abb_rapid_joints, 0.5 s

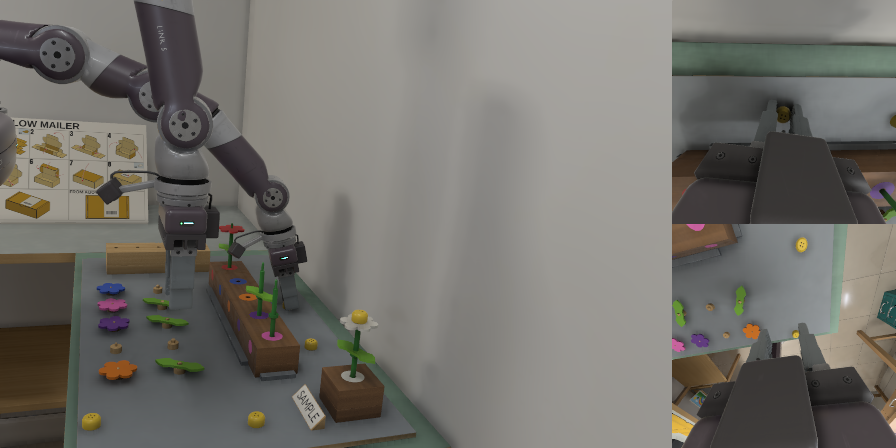R joints 9 25 34 109 -1 13 -9, 372 -241 183, 0 0 -100, 0 -100 0, 40. L joints -9 91 6 38 0 31 0, 637 92 27, 24 -4 -97, -16 -99 0, 22. Torso joints 864. Base. Camera 268 -1025 491, 36 90 -25, 93 -35 10
T_ROB_R: MoveAbsJ [9.3,25.0,33.6,108.7,-0.7,12.7,-8.6], vmax, fine, tool0;
T_ROB_R: g_MoveTo 40.4;
T_ROB_L: MoveAbsJ [-9.5,90.8,6.0,38.2,0.0,30.6,0.1], vmax, fine, tool0;
T_ROB_L: g_MoveTo 21.8;
Set_torso [863.7];
Set_base [0.0,0.0,0.0];

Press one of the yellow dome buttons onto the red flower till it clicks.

T_ROB_R: MoveAbsJ [9.3,25.0,33.7,108.7,-0.7,12.7,-8.6], vmax, fine, tool0;
T_ROB_L: MoveAbsJ [-9.4,85.4,8.0,42.5,0.0,30.1,0.0], vmax, fine, tool0;
T_ROB_L: g_MoveTo 0.0;
Set_base [0.1,-0.1,0.0];
